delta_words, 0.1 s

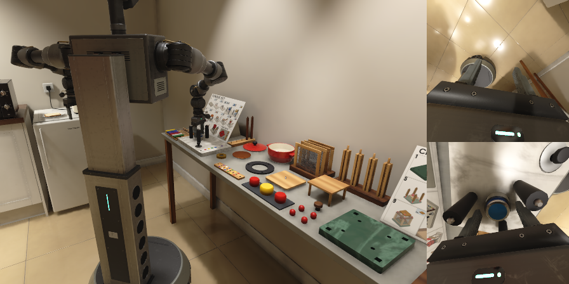R -96 523 1638, 1 100 0, -47 1 -88, 74. L -870 395 1608, 0 100 0, 51 0 86, 68. Base. Camera 587, 0 33 94, 100 0 0

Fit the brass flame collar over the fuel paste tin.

R up 21 tipaway 0 L right 0 B500500500
